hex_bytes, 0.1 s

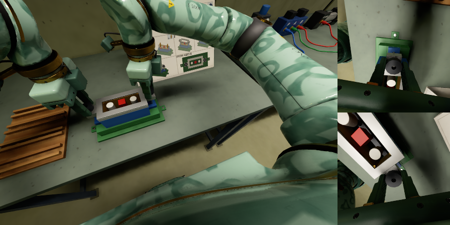R -64 273 256, 1 100 0, 7 0 100, 31. L -239 272 190, 0 100 0, -23 0 97, 31. Base. Camera 398, 0 85 53, 100 0 0

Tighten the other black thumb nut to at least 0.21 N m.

800800800800800800FF7800800800800800800CF5800800800
